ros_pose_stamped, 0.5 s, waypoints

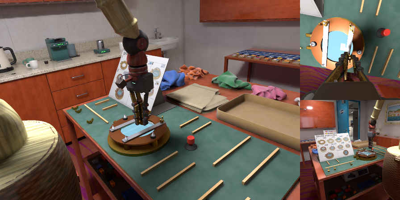R 469 -24 124, -1 2 -100, 22 -97 -2, 13. Base. Camera 109 -586 487, 53 75 -40, 79 -61 -8
pose: {position: {x: 0.4692, y: -0.0242, z: 0.1237}, orientation: {x: -0.994, y: -0.112, z: 0.002, w: 0.008}}
gripper: {position: 0.0133}
base: {forward: 0.0000, left: 0.0000, turn_left: 0.000}

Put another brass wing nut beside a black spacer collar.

pose: {position: {x: 0.4827, y: -0.0633, z: 0.1074}, orientation: {x: -0.994, y: -0.108, z: -0.001, w: 0.002}}
gripper: {position: 0.0000}
base: {forward: 0.0007, left: 0.0002, turn_left: -0.001}
